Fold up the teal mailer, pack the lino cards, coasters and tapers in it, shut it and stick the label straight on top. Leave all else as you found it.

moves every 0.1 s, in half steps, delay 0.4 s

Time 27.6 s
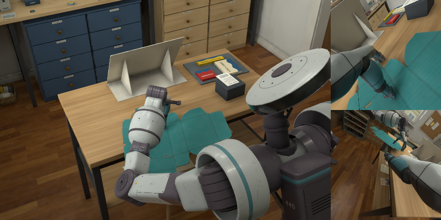C538 R642790641492600498402492481034t573628592i537674624m506690626e720729553 L491803625500600501489501401119t522512652i530370654m506370655e462780492

L464520500500460500500
L465520497500460500500m497503501
L464520494501460497500
L463520492502460495500
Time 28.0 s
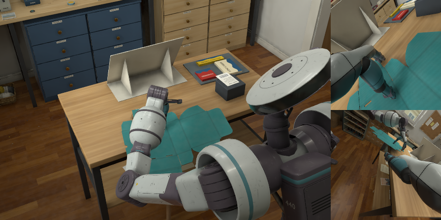C538 R643790641492600498402492481034t573628592i537674624m506690626e720729553 L487803625499600501509501400119t521511652i530370654m508370655e463781492

L463520490502460495500m497504501
L464520489504460494500t501495501
L466520487504460494500m497504500
L465520485506460494500t502495501
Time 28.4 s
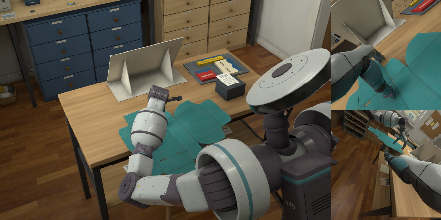C538 R643790641492600498402492481034t573628592i537674624m506690626e720729553 L480803624502600502535501406119t521511652i530370654m507369655e465784491

L466520482506462494500
L468520482507462495500m497504501
L471520483509460495500
L474520480509460495500
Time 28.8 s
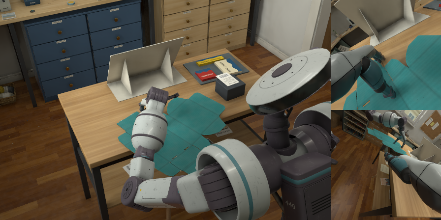C538 R643790641492600498402492481034t573628592i537674624m506690626e720729553 L474802622506600506559502419119t521510652i530370654m506370654e468787489

L476520479509460497500m497503501
L477520478508460497500t500496501
L479520478508460497500
L482520479510460499500
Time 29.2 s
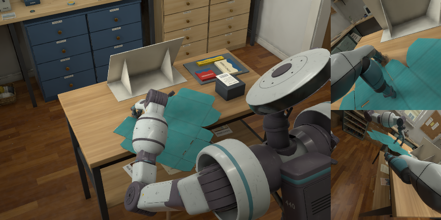C538 R643790641492600498402492481034t573628592i537674624m506690626e720729553 L469802618509599514578502438119t523510652i530370654m506370654e471791487

L486520477510460499500
L488520477508460499500t499495501
L492520477508460499500m497502501
L496520478509460501500
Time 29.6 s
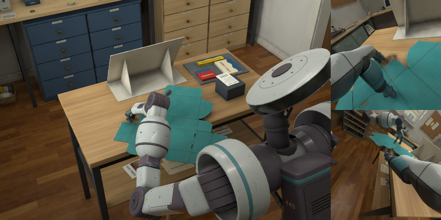C538 R643790641492600498402492481034t573628592i537674624m506690626e720729553 L465802614507597523592503461119t523511652i530370654m506371654e476796485

L498520477507460502500m497502501
L502520480507460502500t498496501m497501501
L504520482505460502500t498496501
L507518483501460502500m497502500
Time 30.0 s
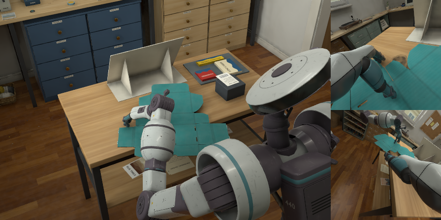C538 R642790641492600498402492481034t573628592i537674624m506690626e720729553 L463802610500595532599504487119t523511652i530370654m506371655e482800484

L508518487498466501500t497497500
L506518494498478501500
hold
L500518500t497496501m496503501
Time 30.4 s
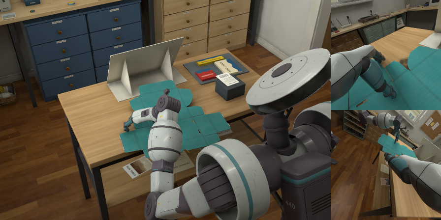C538 R642790641492600498402492481034t573628592i537674624m506690626e720729553 L463802606491593535599504514119t523510652i530370654m506369655e490802487

Lt497496501
hold
hold
Lt497497500m496504500
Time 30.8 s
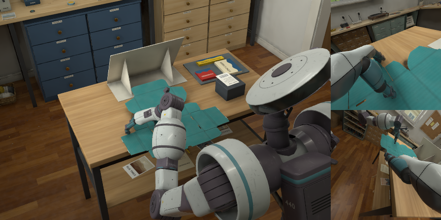C538 R642790641492600498402492481034t573628592i537674624m506690626e720729553 L464802605488593535597504522119t522510652i530370654m506369655e492802489

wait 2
Lt497496501
Lt497495501
hold
Lt497496501
L500498500m497505501
L500468500e492486513
L501442502t498499500e487476524
L500428500t501506499m502498500e487474528
L501430497t502507499m503496500e489476529
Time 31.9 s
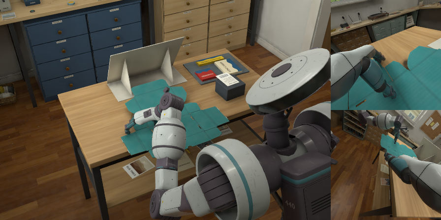C538 R642790641492600498402492481034t573628592i537674624m506690626e720729553 L464802605489593534597504522119t522510652i530370654m505369654e492802489

L500430500e500478530
L501452502e510486522
L500484500e508496510
Le503502501
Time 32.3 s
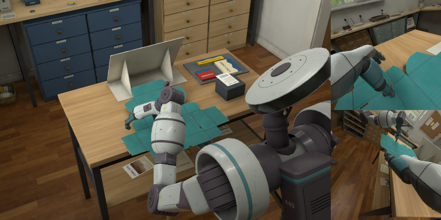C538 R642790641492600498402492481034t573628592i537674624m506690626e720729553 L464790605487593534597505523118t520510652i530370654m504373655e489797495

hold
L500500500
Lt511494502i501495498m500498499
Lt549464500i502486494m500487498
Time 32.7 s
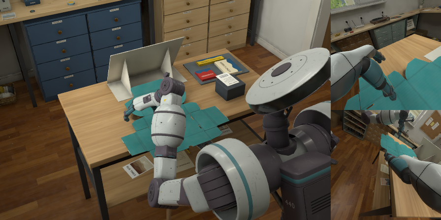C538 R642791641492600498402492481034t573628592i537674624m506690626e720729553 L464781605487593534597505523119t521514652i530370654m506370655e491796498

Lt573427482i505467481m500474494
Lt560398457i506458470m501457484
Lt509394442i505469475m501457476
Lt480427457i503485486m501470478
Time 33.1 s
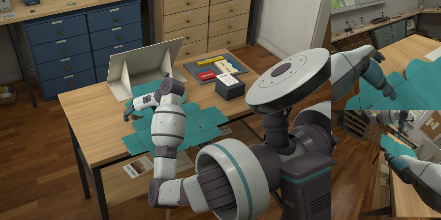C538 R642790641492600498402492481034t573628592i537674624m506690626e720729553 L464781605487593534597505523119t528510653i530369653m506369655e491796498

Li501494493
Lt485489495i501498497m500494494
Lt492495498
R468502486501510502500 L487502500499516504500
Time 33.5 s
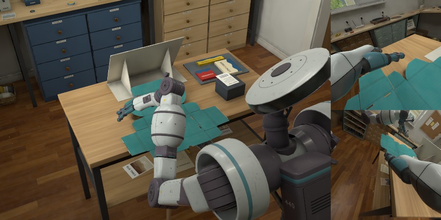C538 R642790641492600498402492481034t573628592i537674624m506690626e720729553 L464781605487593534597505524050t596394604i536330628m506320635e491796498

R423504463501520504500 L470504498498538507500t497499500i501493492
R397504447501526504500 L455508493497552510500t501500500
R389502444502528506500 L451508492497556510500t500500499e427506426
R390504446502528506500 L453506493499556509500t499499499i500496495e425500425
